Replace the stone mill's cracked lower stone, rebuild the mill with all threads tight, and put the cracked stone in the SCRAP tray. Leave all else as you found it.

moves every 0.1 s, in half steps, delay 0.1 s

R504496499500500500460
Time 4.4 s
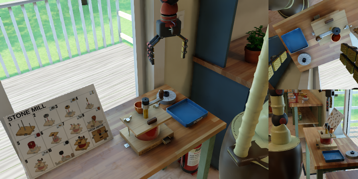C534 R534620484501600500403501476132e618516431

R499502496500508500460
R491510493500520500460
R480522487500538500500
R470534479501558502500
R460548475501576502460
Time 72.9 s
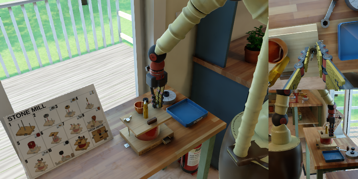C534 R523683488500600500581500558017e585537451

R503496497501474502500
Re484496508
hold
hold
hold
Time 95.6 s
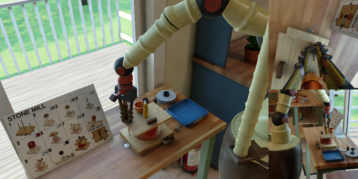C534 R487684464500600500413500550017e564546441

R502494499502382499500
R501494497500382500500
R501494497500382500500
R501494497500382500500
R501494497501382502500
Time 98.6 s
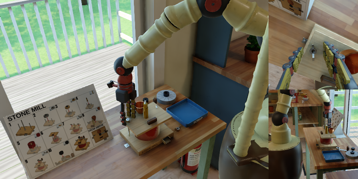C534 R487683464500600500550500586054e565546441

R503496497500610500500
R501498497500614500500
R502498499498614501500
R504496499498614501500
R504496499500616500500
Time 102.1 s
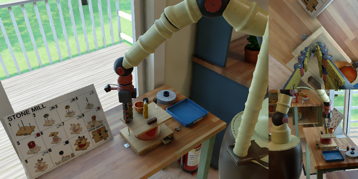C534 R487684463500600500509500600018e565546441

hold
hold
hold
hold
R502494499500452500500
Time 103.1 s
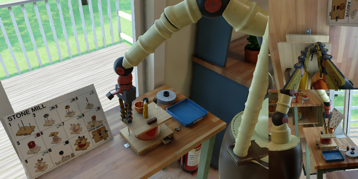C534 R487684463500600500439500579017e565546441

R502494499503384501500
R502494499501386502500
R502494499501386502500
R502494499503384501500
R502494499503384501500
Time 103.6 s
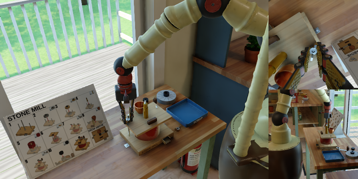C534 R487684464500600500401500486017e565546441

R502494499501386502500
R502494499500386500500
R502494499500384500500
R504494499501384502500
R504494499503386501500
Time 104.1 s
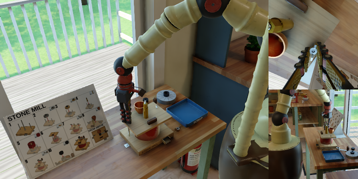C534 R487684464500600500464500407017e565546441

R504494499503386501500
R504494499502386499500
R504494499502384499500
R504494499503384501500
R504494499503384501500
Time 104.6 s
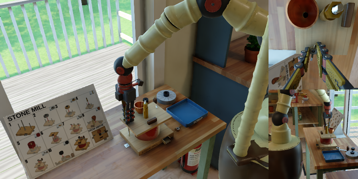C534 R487684464500600499571500429017e565546441

R504494499503386501500
R504494499503386501500
R504494499503384501500
R504494499503384501500
R504494499503386501500
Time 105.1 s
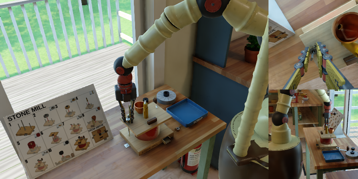C534 R487683464500600499596500527017e565546441

R504494499503386501500
R504494499503392501537
R504494499503432501500
R504494499500474500500
hold
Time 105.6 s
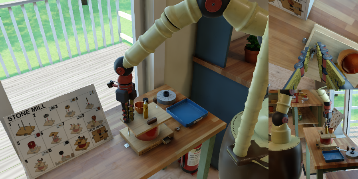C534 R487683463500600500546500589017e565546441

hold
hold
hold
hold
hold
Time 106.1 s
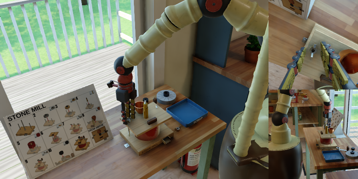C534 R487683464500600500545500589045e565546441

hold
R502496499501508502500
R502496499500546500500
R504496499500588500500
R502496499500610500500
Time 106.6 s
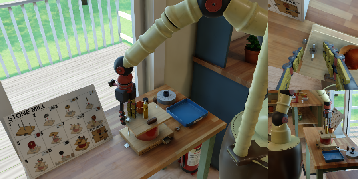C534 R487683464500600500564500577054e565546441

R501496497500614500500
R501496497500616500500
R504496499500616500500
R504496499500614500500
R504496499498614501500
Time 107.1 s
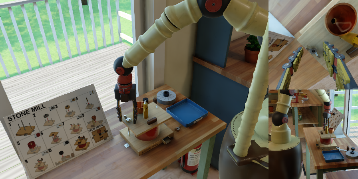C534 R487683464500600500598500482054e565546441

R502498499498614501500
R502496499500614500500
R502496499500614500500
R503496497500614500500
R504496499500614500500
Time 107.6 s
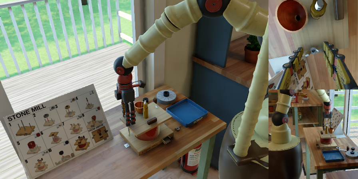C534 R487683464500600500533500406054e565546441

R504496499500614500500
R502496499498616501500
R502496499498616501500
R502496499500614500500
R503496497500614500500
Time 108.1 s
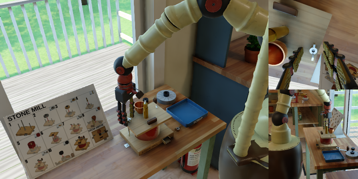C534 R487683464500600500434500425054e565546441

R503496497498614501500
R504496499498614501500
R502496499500614500500
R502496499500614500500
R501496497500614500500
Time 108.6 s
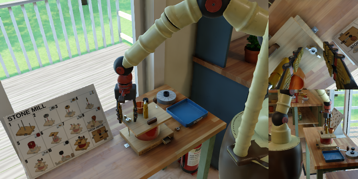C534 R487683464500600500402500519054e565546441

R504496499500614500500
R504496499501614502500
R504496499501616502500
R503496497498616501500
R501496497498606501460
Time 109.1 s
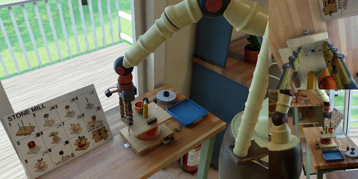C534 R487683464500600500469500595054e565546441

R502498499500566500460
R502496499500524500460
R504496499500504500500
R502496499500500500460
R504496499500500500462
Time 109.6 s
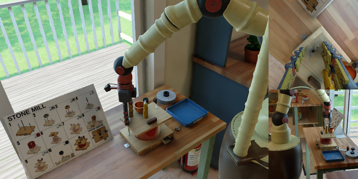C534 R487683464500600500509500600043e565546441

hold
hold
hold
R502496499
hold
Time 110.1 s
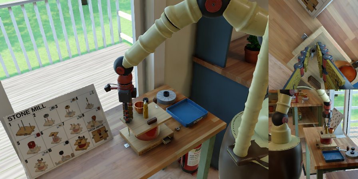C534 R487683463500600500509500600018e565546441

hold
hold
hold
R502496499503452501500
R502496499503406501500
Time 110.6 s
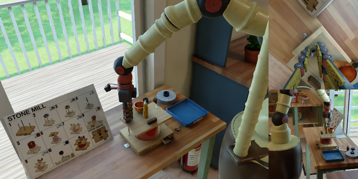C534 R487683463500600500506500600017e565546441

R502496499501386502500
R502496499501386502500
R502496499503386501500
R501496497503386501500
R501496497501384502500
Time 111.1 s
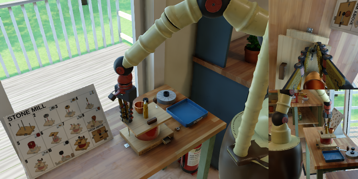C534 R487683464500600500417500556017e565546441

R501496497501384502500
R501496497501386502500
R501496497501386502500
R503496497501384502500
R503496497501384502500
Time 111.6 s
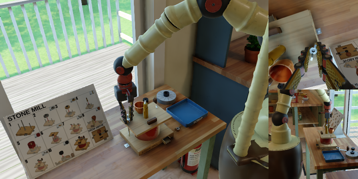C534 R487683464500600500410500456017e565546441

R503496497501386502500
R503496497500386500500
R503496497502386499500
R504496499503384501500
R504496499500384500500
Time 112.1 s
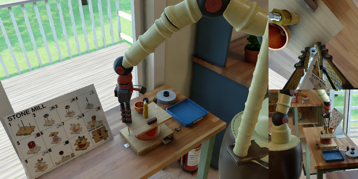C534 R487683464500600500494500400017e565546441

R504496499502386499500
R504496499503386501500
R504496499502384499500
R504496499502384499500
R504496499503386501500
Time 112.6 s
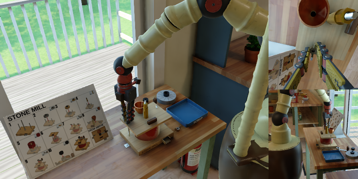C534 R487683463500600500578500437017e565546441

R504496499503386501500
R504496499503384501500
R504496499503384501500
R502496499502386499500
R502494499500386500500
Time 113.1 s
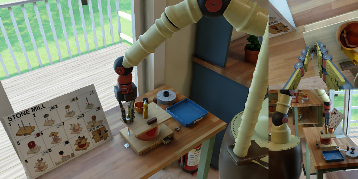C534 R487683463500600500593500537017e565546441

R502494499501392502537
R502496499501432502500
R502496499500474500500
hold
hold
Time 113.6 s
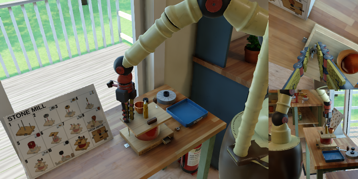C534 R487683464500600500545500589023e565546441

R504496499
hold
hold
hold
hold
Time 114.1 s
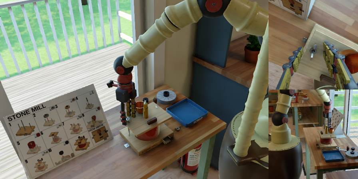C534 R487683464500600500545500589054e565546441

R502496499501508502500
R502496499501546502500
R504496499500590500500
R503496497500610500500
R501496497500614500500
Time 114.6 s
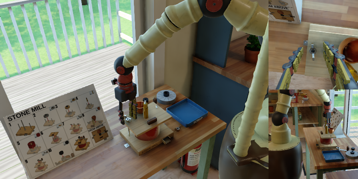C534 R487683464500600500579500562054e565546441

R502496499500614500500
R502496499498616501500
R504496499498616501500
R504496499500614500500
R504496499500614500500
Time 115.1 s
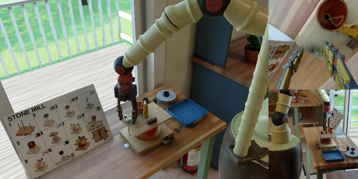C534 R487683464500600500592500462054e565546441

R501496497500614500500
R502498499498614501500
R502498499498614501500
R504496499500614500500
R504494499500614500500
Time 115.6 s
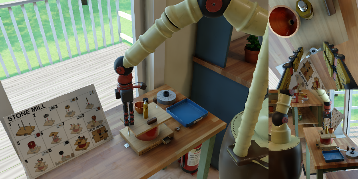C534 R487683464500600500513500401054e565546441

R503496497498614501500
R502496499498614501500
R502496499500614500500
R502496499500616500500
R503498497498616501500
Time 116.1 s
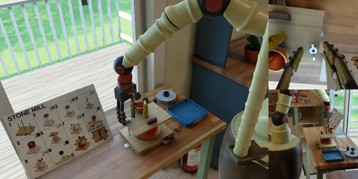C534 R487683464500600500420500440054e565546441

R504496499498614501500
R504496499500614500500
R502496499500614500500
R501496497500614500500
R504496499498614501500
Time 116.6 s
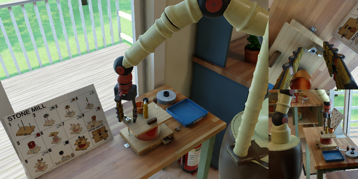C534 R487683464500600500405500530054e565546441

R504496499498614501500
R504496499500614500500
R501496497500614500500
R501496497500606500460
R504496499500568500460
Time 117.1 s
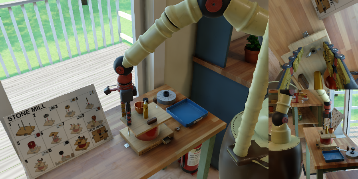C534 R487683463500600500488500599054e565546441

R504496499501526502460
hold
hold
R502496499500500500461
hold
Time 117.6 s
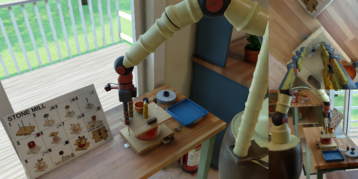C534 R487683464500600500509500600037e565546441

hold
hold
hold
hold
R504496499
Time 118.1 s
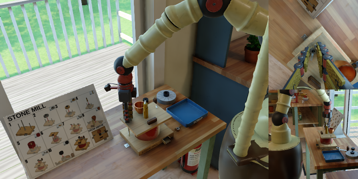C534 R487683463500600500509500600018e565546441

hold
hold
R504496499500452500500
R504496499502406499500
R504496499502386499500
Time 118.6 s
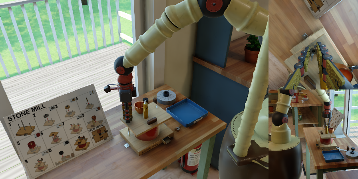C534 R487683463500600500486500599017e565546441

R504496499502386499500
R504496499502386499500
R502496499502384499500
R502496499503384501500
R502496499503384501500
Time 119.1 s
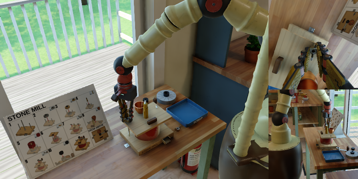C534 R487683463500600500407500537017e565546441

R502496499503386501500
R502496499503386501500
R502496499501386502500
R502496499501384502500
R502496499503384501500
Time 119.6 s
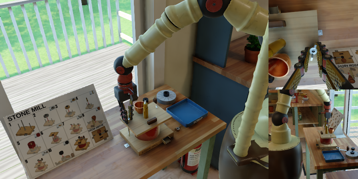C534 R487683464500600500421500438017e565546441

R502496499503386501500
R502496499503386501500
R502496499503384501500
R502496499503384501500
R501496497503386501500
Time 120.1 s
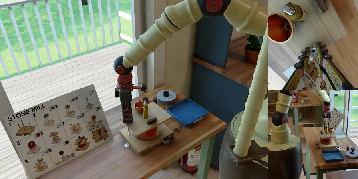C534 R487683464500600500515500401017e565546441

R503496497503386501500
R503496497503384501500
R504496499502384499500
R504496499502386499500
R504496499501386502500
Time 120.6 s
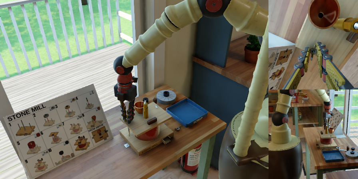C534 R487683464500600500589500455017e565546441

R504496499501384502500
R504496499503384501500
R504496499503386501500
R504496499503386501500
R504496499502392499537
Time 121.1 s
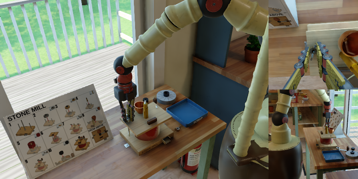C534 R487683464500600500583500555017e565546441

R504496499500432500500
R504496499501474502500
hold
hold
hold
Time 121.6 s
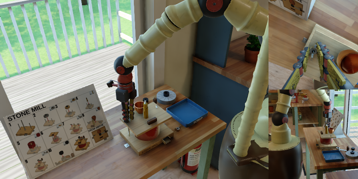C534 R487683463499600500545500589024e566546441

hold
hold
hold
hold
R501496497500508500500
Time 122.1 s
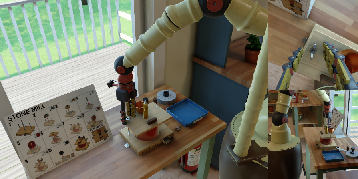C534 R487682464499600500545500589054e566546441

R502496499500548500500
R502496499500592500500
R504496499500612500500
R504496499498616501500
R504496499498618501500
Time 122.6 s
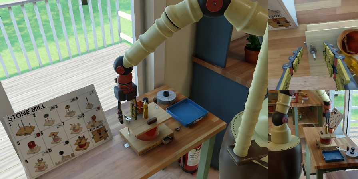C534 R487682464500600500585500552054e565546441

R502496499500618500500
R501496497500616500500
R501496497500616500500
R504496499498616501500
R504496499498616501500
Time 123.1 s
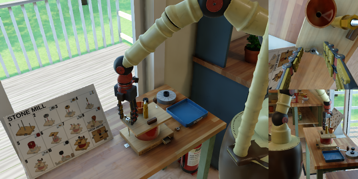C534 R487682463500600500581500441054e565546440

R504498499500618500500
R502496499500618500500
R502496499498616501500
R502496499498616501500
R504496499500616500500
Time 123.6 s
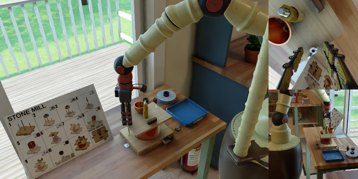C534 R487682464500600500497500400054e566546441

R503496497500610500460
R503496497500570500460
R502496499500526500460
R502496499
R504496499498500501460
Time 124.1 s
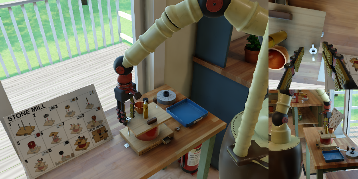C534 R487682464500600501430500428046e565546440

hold
hold
hold
hold
hold
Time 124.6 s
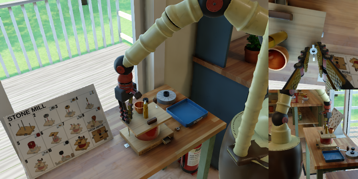C534 R487682464500600500430500428018e566546441

hold
hold
hold
hold
R501496497500456500500
R501496497502412499500
